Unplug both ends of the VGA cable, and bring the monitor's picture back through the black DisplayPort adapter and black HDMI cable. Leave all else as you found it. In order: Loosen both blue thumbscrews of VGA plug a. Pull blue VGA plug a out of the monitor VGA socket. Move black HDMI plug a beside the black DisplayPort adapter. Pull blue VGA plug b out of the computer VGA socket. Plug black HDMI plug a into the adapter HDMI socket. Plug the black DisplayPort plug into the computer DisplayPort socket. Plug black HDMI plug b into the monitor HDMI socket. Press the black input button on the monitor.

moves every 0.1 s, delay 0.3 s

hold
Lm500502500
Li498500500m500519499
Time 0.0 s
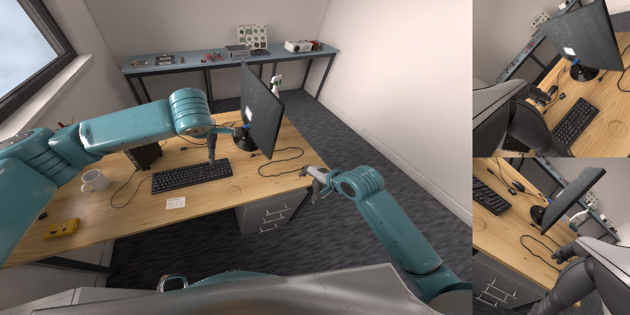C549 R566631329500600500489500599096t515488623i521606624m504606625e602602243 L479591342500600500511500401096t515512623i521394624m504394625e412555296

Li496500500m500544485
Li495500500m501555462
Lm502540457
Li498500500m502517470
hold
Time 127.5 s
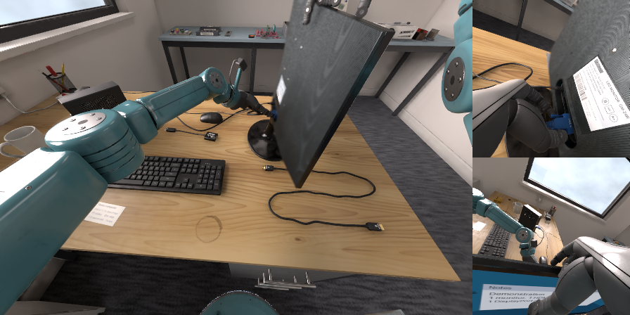C549 R546515357484597483416495555050t515503624i516591625m506543574e582519305 L526578369587542474496454411022t515479624i515426625m507457571e447545297

hold
L502504501504500500500m500498505
L502504501509500499500m500497505
L501503501511501499500
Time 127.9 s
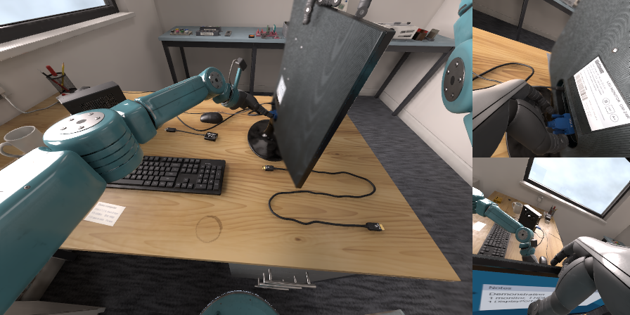C549 R546515357484597483416495555050t515503624i516591625m506543574e582520305 L526578369587543474496454411024t515481624i515426625m506457574e446545297

L502503501511501499500
L502504501507500499500
Lm499498503
hold
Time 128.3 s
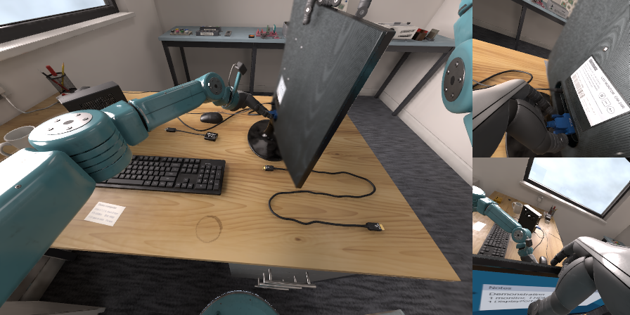C549 R546515357483597483416495555050t515503624i516591625m506543574e582520305 L526577369587546481496468405024t515481624i515426625m507456575e439546297

L502504501m499499502
Lt500498500i500502500m500500501
Lt500496500i500504500m500501499
Lt500496500i500504500
Lt500496500i500504500
Lt500501500i500504500
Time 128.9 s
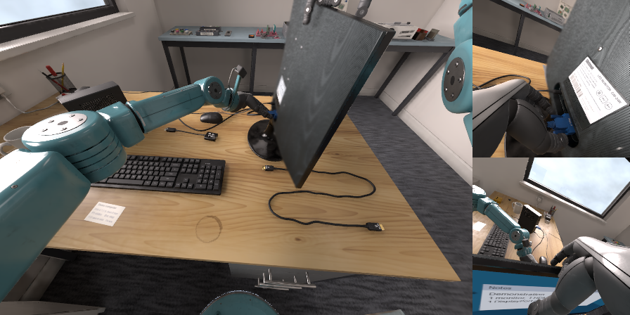C549 R546515357484597483416495555050t515503624i516591625m506543574e582520305 L526577369587546482496470405023t515480624i515427625m506456575e438546297

Li500504500
Li500504500
Li500504500
Li500504500
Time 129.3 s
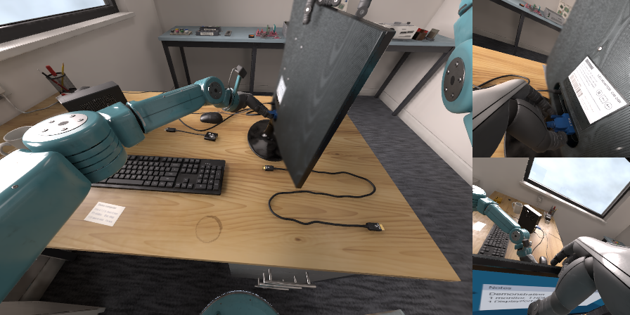C549 R546515357484597483416495554050t515503624i516591625m506543574e582520305 L526577369587546482496470405019t515478624i515432625m506457574e438546297

Li500504500
Li500504500
Lt501499500i500501500
Lt502482496i503516494m500500498
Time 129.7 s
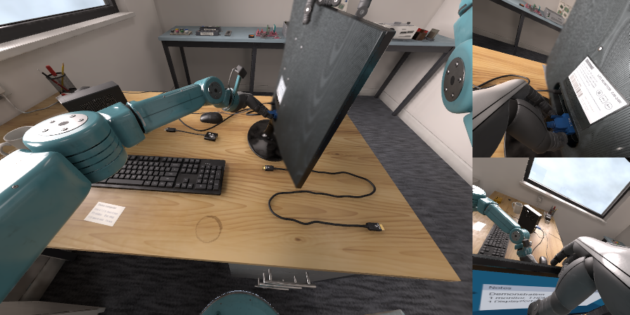C549 R546515357484597483416495554050t515503624i516591625m506543574e582520305 L526577369587546482496470405017t515479624i516436625m506457574e438546297

Lt504466489i506531485m500500497
Lt505456480i508540475m500500497
Rm500500501 Li508538477m500500497
Li508538477m500500497
Li508539476
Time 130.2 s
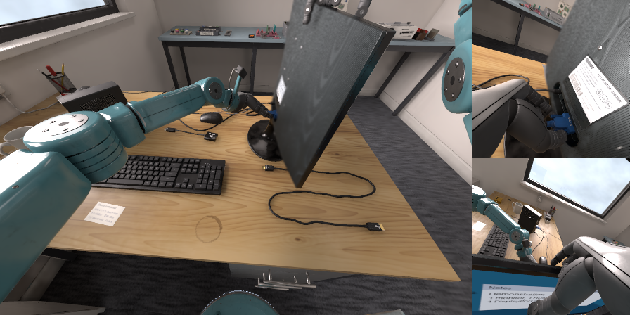C549 R546515357484597483416495554050t515503624i516591625m506543574e582520305 L526578369587546482496470405011t517474624i516441624m506456573e439546297

Lt500461481i509540476m500500497
L500503503498500500500
L500504503495499500500
L501504503493499501500t501460480i509542475m500500497
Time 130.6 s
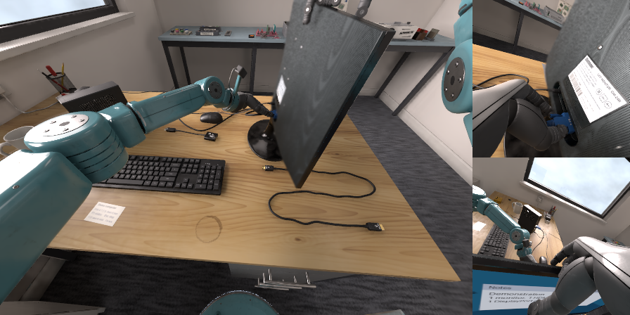C549 R546515357484597483416495554050t515503624i516591625m506544574e582520305 L526578369587545481495469405007t521470623i516441624m506455572e439547297

Rm500499502 L501504503493499501500
L500505503495499500500
L500505502497500500500t502458479i509542474m500500497
hold
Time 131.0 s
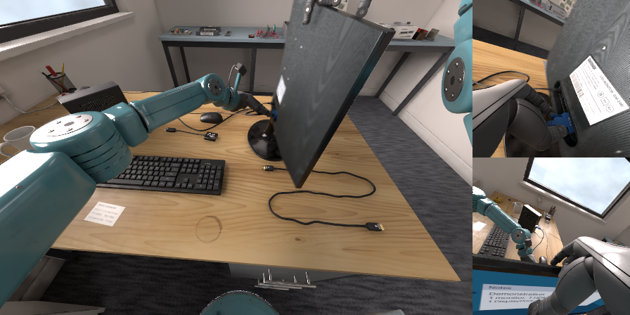C549 R546515357484597483416495555050t515503624i516591625m506544574e582520305 L526578369587544478495462407008t519471623i516441625m506454570e442546297

hold
L501502502500500500500t503457479m500500497
hold
hold
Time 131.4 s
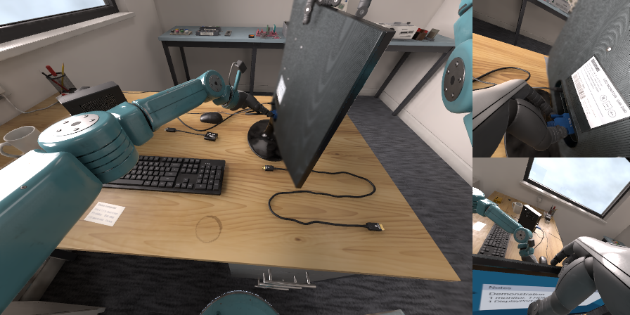C549 R546515357484597483416495555049t515503624i516591625m506543574e582519305 L526578369587543476495460409009t518471624i516442625m506454568e443546297

Lt503457478m500500498
L501502502
hold
Rm500500501 Li510543473m500501498
hold
Lt503457479i509541475
L501503502498500500500t502462483i508538479m500501500
L501504502496500501500t499481494i503517493m500502503
L501505502495500501500t497502500i500493500m500502508
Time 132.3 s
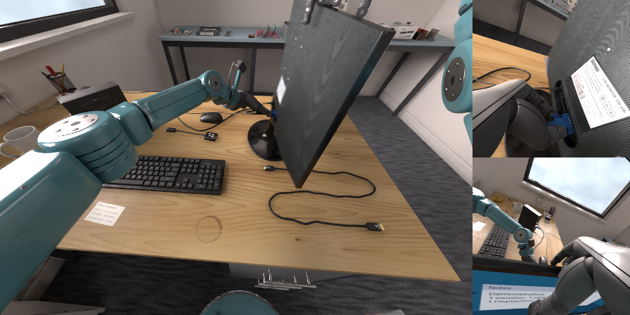C549 R546515357484597483416495555050t515503624i516591625m506543574e582519305 L526577369587543476495460409008t518471624i516441625m506454564e443546297

L501505501496500501500t497508500i499485500m500501505
Lt497508500i499483500m500500504
Rm501500502 Lt496508500i499488500m500500504
L502503502499500500500t499503500i500497500m500499509
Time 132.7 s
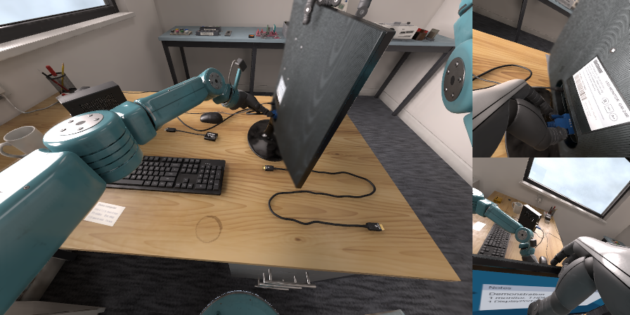C549 R546515357484597483416495555050t515503624i516591625m506543574e582520305 L526578369587542474496455411013t518475624i516436625m506457569e446546297

Lt500500501m500499509
L502503501t500499500m499498508
Lt500499500i500501500
L503504501503500500500m499497506
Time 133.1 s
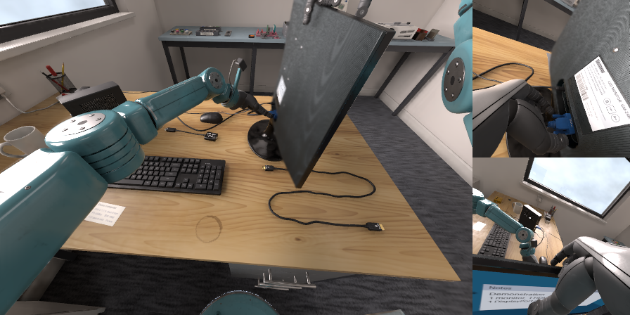C549 R546515357484597483416495554050t515503624i516591625m507543574e582520305 L525578370587542474496454411025t515481624i515426625m507458573e447546297

L503504501508500499500
Rm500500501 L503503501511501499500m500497505
L503503500511501499500
L503503500508501499500
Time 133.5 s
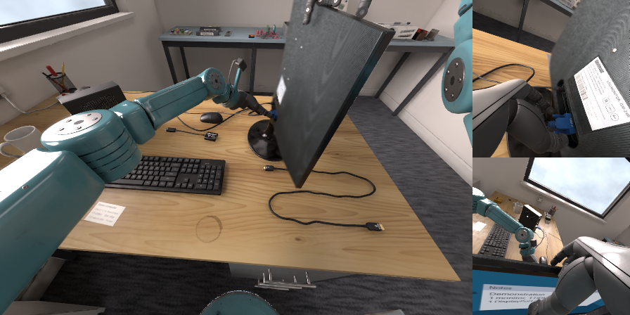C549 R546515357484597483416495554050t515503624i516591625m507544574e582520305 L525578370587544477497459409024t515480625i515426625m506457575e443546297

Lm500498503
Rm500499502
Lm499499502
Lt500499500m499499501
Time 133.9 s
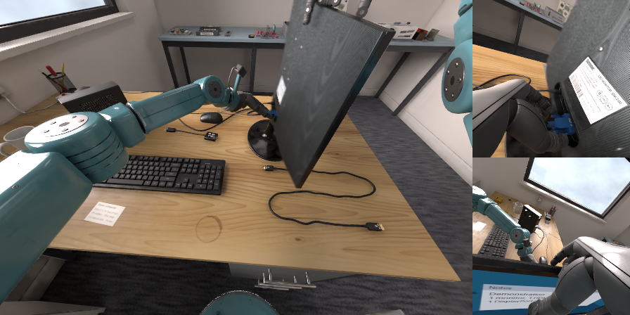C549 R546515357484597483416495554050t515503624i516591625m506544574e582520305 L525577369587546481496470405024t515480625i515426625m506456576e439547297

Rm499500501 Lt500495500i500504500m500500499
L502504502500500500500m500501499
Lt500495500i500504500m500501499
Lt501500500i500504500
Lt500500499i500504500
L501504501i500504500
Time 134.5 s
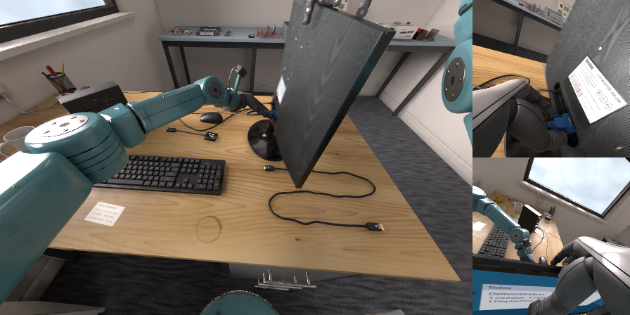C549 R546515357484597483416495555050t515503624i516591625m506543574e582519305 L526577369587546482495470405019t515477625i515429625m506456574e439547297

Rm501499502 Lt500499500i500504500
Lt500500501i500504500
Li500504500
Li500505500
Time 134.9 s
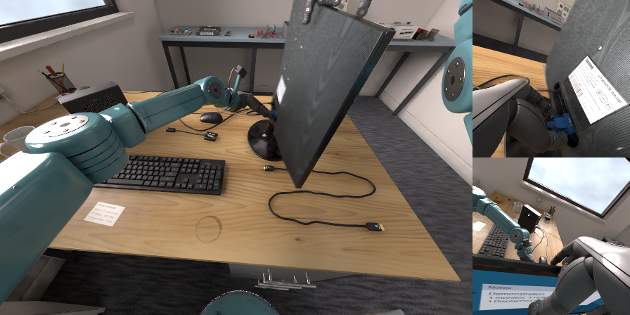C549 R546515357483597483416495555050t515503624i516591625m505544574e582519305 L526578369587546482495470405018t515478624i515434625m506457574e439547297

Lt500500499i500505500
Lt501487497i501509497
Lt503469491i505525489m500500498
L501503501t505456482i508537479m500500497
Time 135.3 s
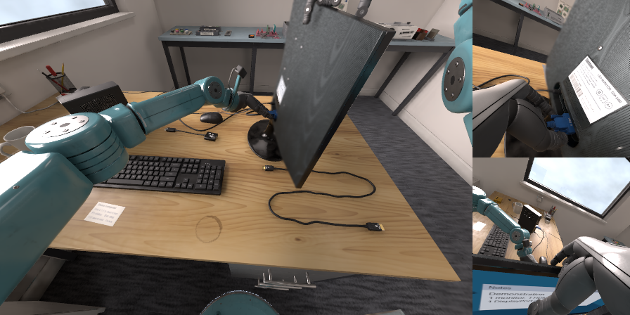C549 R546515357484597483416495554049t515503624i516591625m506543574e582519305 L526578369587546482495470405016t515478625i515438626m506456574e439547297

Lt505454478i509539476m500500497
Lm500500497
Lt503456478i509539475m500500497
Rm501500501 Li509540475m500500497
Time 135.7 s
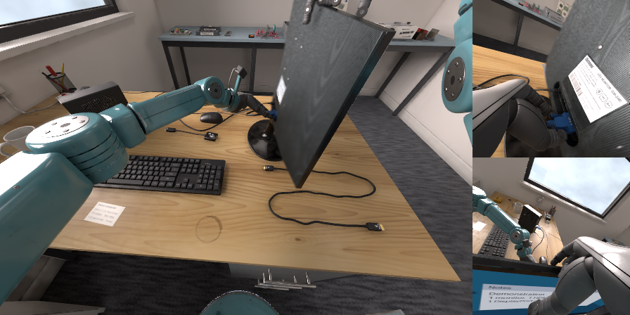C549 R546515357484597483416495554049t515503624i516591625m506543574e582519305 L526578369587546481495470405010t517474624i516441625m506456572e439547297

L501503503499499500500m500500497
L501504503496499500500
L501504503494499500500t501458479i509541475m500500497
L501504503493499501500
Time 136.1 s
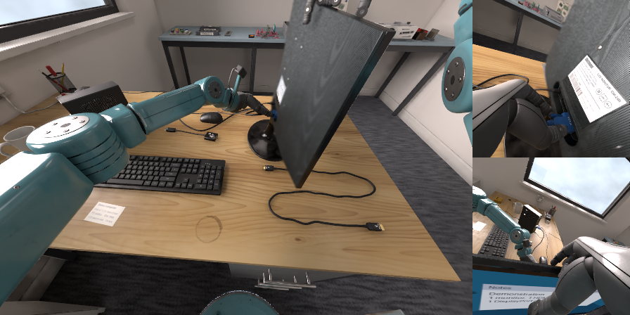C549 R546515357484597483416495554049t515503624i516591625m506543574e582519305 L526578369587545481495469405007t521470623i516441625m506455571e439547297

L501504503494499501500
Rm500500502 L501505503496500501500
Lt502457478m500500497
hold
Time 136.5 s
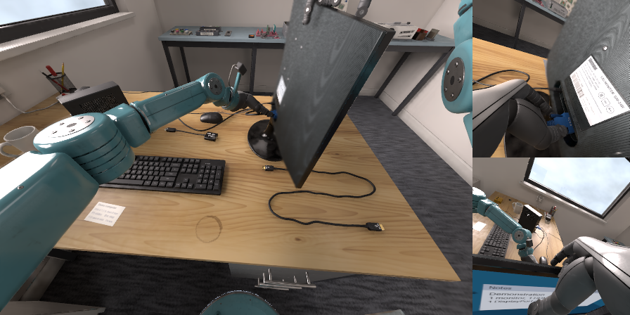C549 R546515357484597483416495554050t515503624i516591625m507543574e582520305 L526578369587544477495461408008t519471624i516441625m506454570e443547297

L500505502499499500500
Rm500500501 Li509541475m500500497
L501502502500500500500
hold
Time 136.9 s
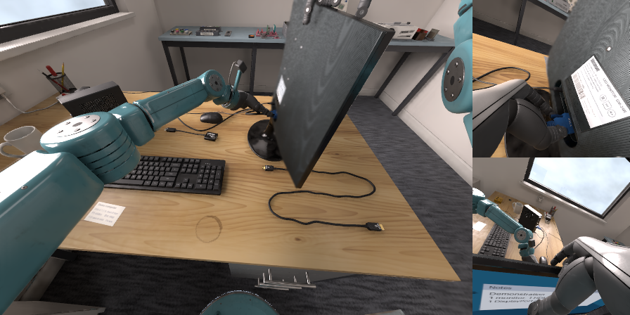C549 R546515357484597483416495554050t515503624i516591625m507543574e582520305 L526578369587543476495459409008t519471624i516441625m506453569e444547297

hold
Rm499500502 Lt503456477i509542474m500501498
hold
hold
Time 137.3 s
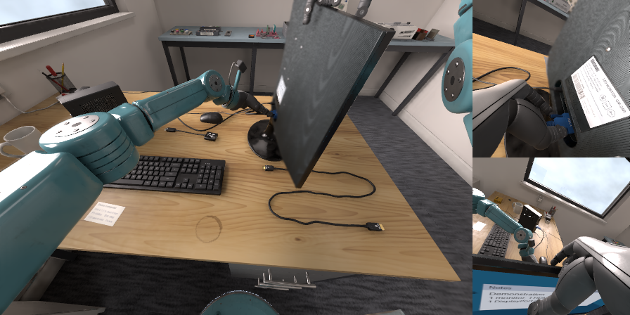C549 R546515357483597483416495555050t515503624i516591625m506544574e582520305 L526577369587543476495459409008t518471624i516441625m506454566e443547297

hold
L501502502m500501498
hold
Rm501499502 L501502502499500500500t503458479i509541475
L501504502497500501500t500471489i505527487m500501503
L501505502495499501500t498495498i501502498
L501505502t497508500i499486500m500503507
L501505502497500500500t497509500i499484500m500501509
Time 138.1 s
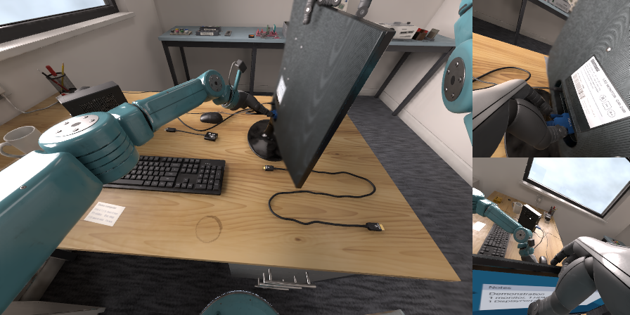C549 R546515357484597483416495555049t515503624i516591625m506543574e582519305 L526578369587543475495458409008t518471624i516441625m506455564e444547297

Lt496509501i499485501m500500508
Li500495500m500498508
Lt499501500i500501500m499498507
Rm500500501 Lt500499500i500502500m499497507
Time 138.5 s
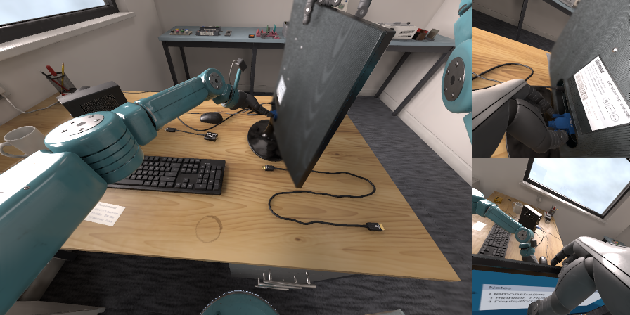C549 R546515357484597483416495554049t515503624i516591625m506543574e582519305 L526578369587542474496454411023t516480624i515426625m507458571e446546297

hold
L502504502501500500500
L502504501505500500500
L502503501510501499500
L502503500511501499500
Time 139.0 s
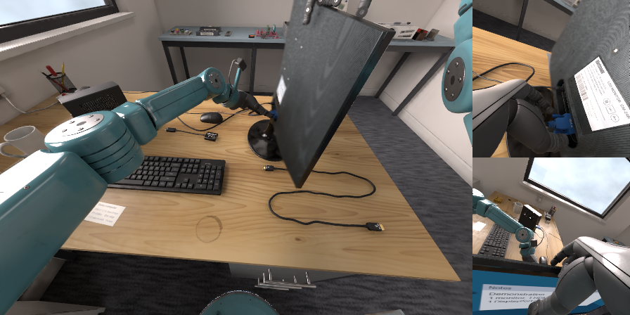C549 R546515357484597483416495555049t515503624i516591625m506543574e582519305 L525578369587542475496454411024t515481625i515426625m506457574e446546297

L502503501510500499500
L502504501506500499500
L503504501
hold
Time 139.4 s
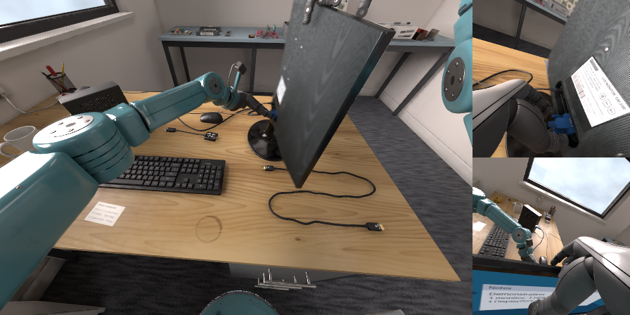C549 R546515357484597483416495555050t515503624i516591625m506543574e582519305 L525577369587545480496467406024t515481625i515426625m506457575e439547297

hold
Lt501495500i500503500m500499501
Rm501500502 Li500504500m500499500
Lt500495500i500504500m500500499
Lt500499500i500504500m500500501
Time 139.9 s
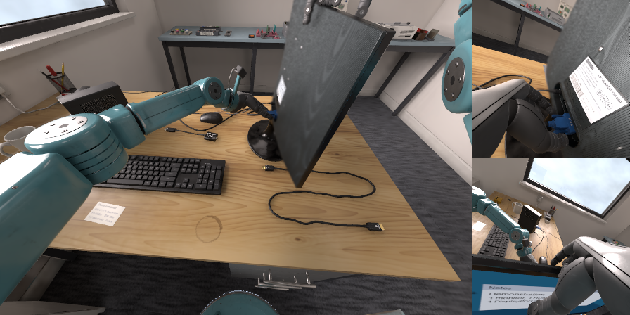C549 R546515357484597483416495555050t515503624i516591625m506543574e582520305 L525577369587546482496470405023t515480625i515427625m506457575e438547297

Li500504500
Li500504500
Li500505500
Rm500500501 Li500505500
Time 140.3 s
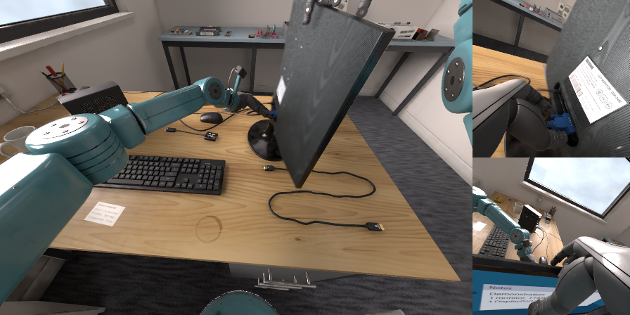C549 R546515357484597483416495554050t515503624i516591625m507543574e582520305 L526577369587545482496470405018t515477625i515432625m506457573e438547297

Li500505500
Li500505500
Lt500495499i500503499
Lt501477494i503520493m500500499
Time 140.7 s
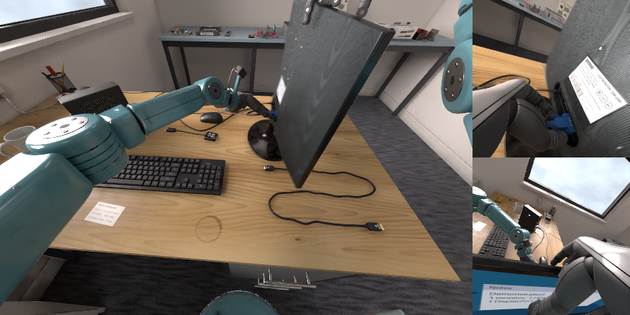C549 R546515357484597483416495554050t515503624i516591625m507544574e582520305 L526578369587545482496470405015t515477625i516437626m506457573e438547297

Lt504461485i507534482m500500497
Rm500500502 Lt505454478i509540475m500500497
Lm500500497
Lm500500497
Lt502458479i509540476m500500497
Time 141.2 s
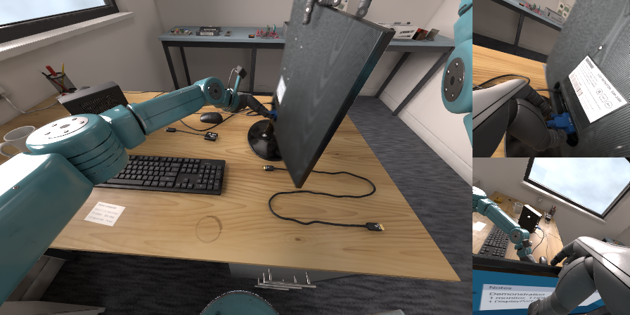C549 R546515357484597483416495554050t515503624i516591625m506544574e582520305 L526578369587545482496470405010t517474624i516441625m507456571e439548297

Li509540475m500500497
L501503503500500500500
L501503503497500501500t500458479i509541475m500500497
Rm499499502 L501503503495499501500
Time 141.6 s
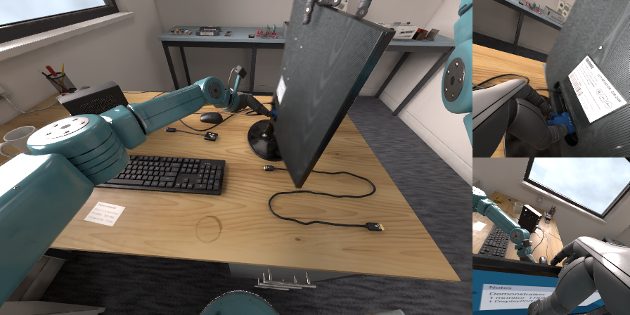C549 R546515357484597483416495554050t515503624i516591625m506544574e582520305 L526578369587545481495469405007t521470623i516440625m507455569e439548297

L501504503495499500500
L501504503495499500500t501458478m500500497
hold
L501504502
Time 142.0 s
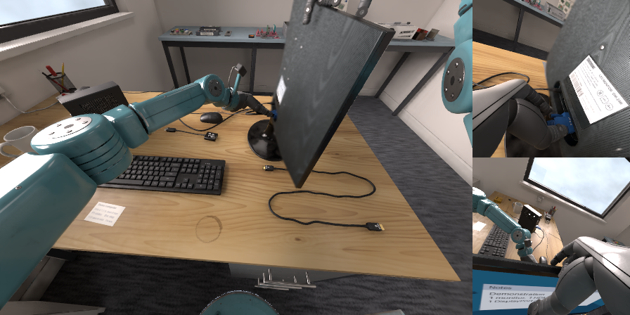C549 R546515357484597483416495555050t515503624i516591625m506543574e582520305 L526578369587544479495465406007t520470624i516440625m507455567e441548297

Lt502457478m500500498
Rm501500502
hold
L498504503
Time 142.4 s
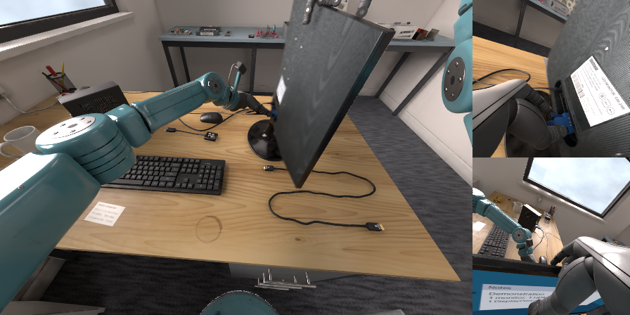C549 R546515357484597483416495555049t515503624i516591625m505543574e582519305 L526578369587544478495462408008t519470624i516441625m507455564e442547297

L496504504
L494504505
L492504506
Rm501499501 L490504507
L489504507
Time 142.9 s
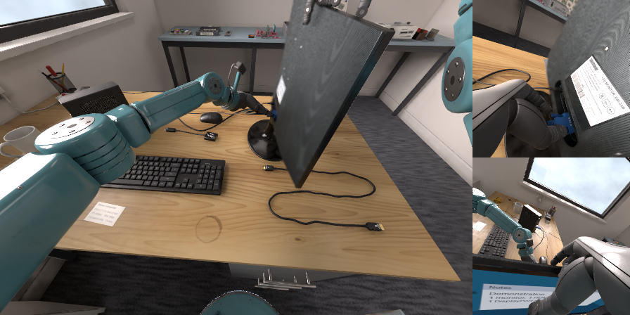C549 R546515357484597483416495554050t515503624i516591625m506543574e582519305 L525578369587543477495462408008t519470624i516441625m507454563e441548297

L492502506i509542475
L498501503t501463483i507537480m500500499
Rm500500501 Lt500470488i506531486m500500498
L499502502t499477492i504525490
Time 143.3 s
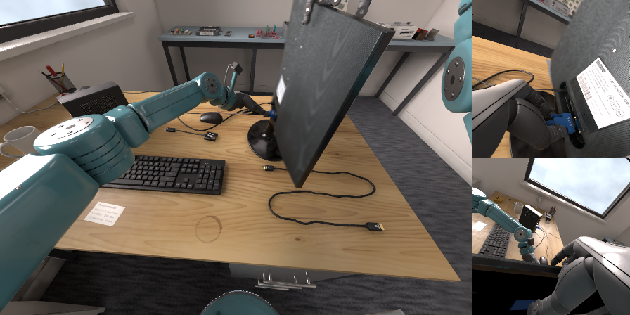C549 R546515357484597483416495554049t515503624i516591625m507543574e582519305 L522578370587544478496462408007t519470624i516440625m507455563e440548297

L500502502t500477493i504524491
Rm500500501 Lm500500501
hold
hold
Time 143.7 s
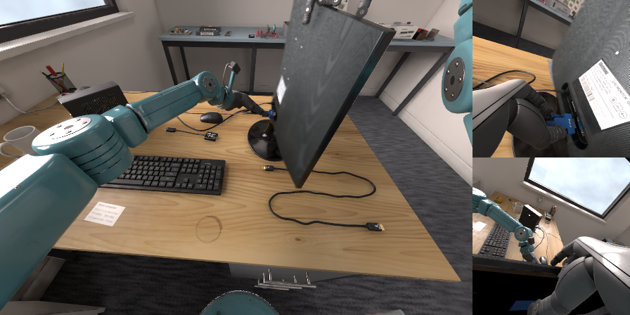C549 R546515357484597483416495554049t515503624i516591625m506543574e582520305 L522578371587544478496462408009t516471624i518441626m507455561e440548297

hold
R502509503m500500502 L491505502
R502501503e494485498 L481508503500500501500
R502491503m500500501e490476495 L476514506502500504500
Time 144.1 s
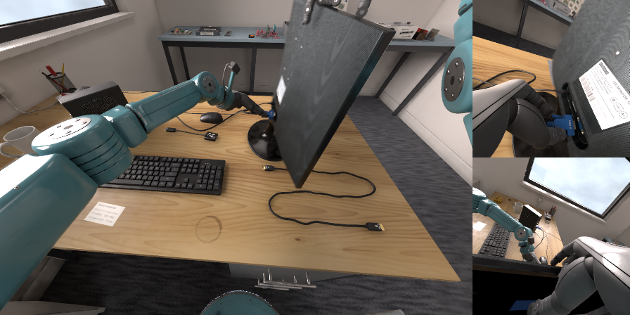C549 R546515357484597483416495554049t515503624i516591625m506543574e582520305 L522578371587544478496462408009t515472625i516441626m507455562e440548297

R501482502e482466493 L478520507505500506500
R499479499m500501499 L483524508508499509500
R499483500 L489527510510499510500
R501491501m500500499e473466486 L495528510510500511500
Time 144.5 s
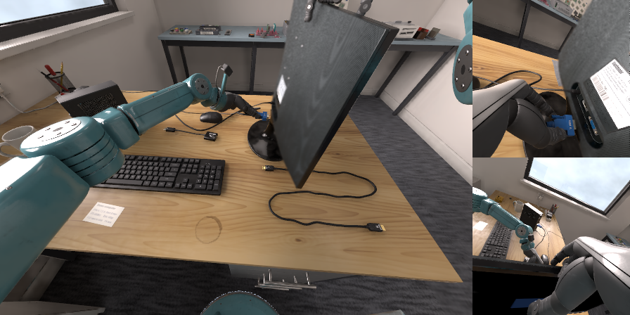C549 R546512356485597479416499555049t515503624i516591625m506543576e578510302 L514582371585547479497464407009t515472625i516441626m507455562e434549295

R500496500e482479490 L496528508508500510500
L497524507507499507500
L498520505504499504500
L499517502502500502500
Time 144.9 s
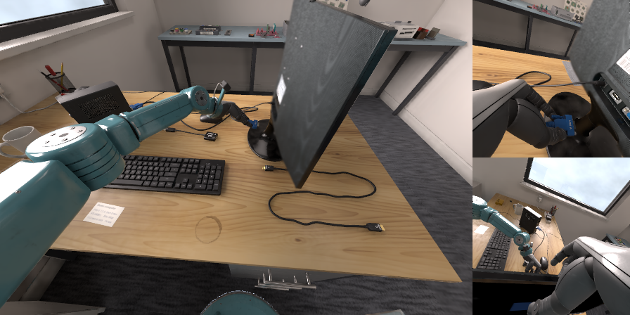C549 R546506356485597479416499555050t515503624i516591625m506544574e568497297 L509594375578562487502476403009t515472625i516441626m507455562e436552295

L499516500501500501500
L499516500
L500517500
L502516500t502470489i505528487
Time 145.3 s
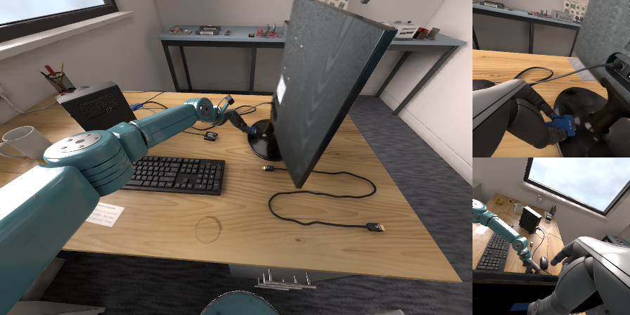C549 R546506356486597479416500555050t515503624i516591625m506544574e568497297 L508602377574567490503482402009t515472625i516441626m507455562e438556295

Lt502466486i506532484
Lt502462483i507535481
L502508499t502458481i508538478
Lt502455478i509542474
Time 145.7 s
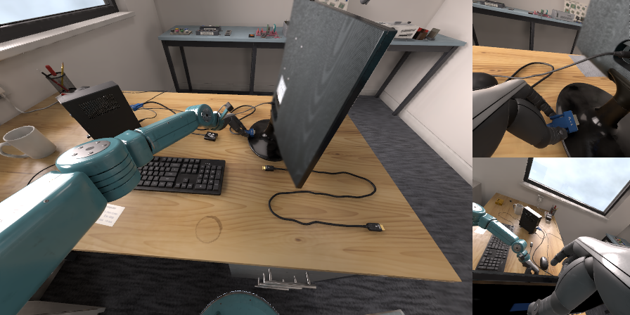C549 R546506357486597479416500555050t515503624i516591625m506544574e568497298 L508606378575566491504482402009t518472625i516441626m507455562e441558295

Lt502454476i510543472
hold
L500501501500500500500
hold
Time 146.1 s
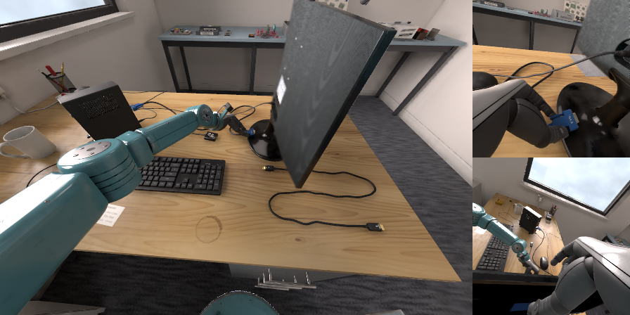C549 R546506357486597479416500555050t515503624i516591625m506544574e568498298 L508606378575566491504482402008t520472625i516442626m507455562e440559295

hold
hold
hold
L500500500500500500500
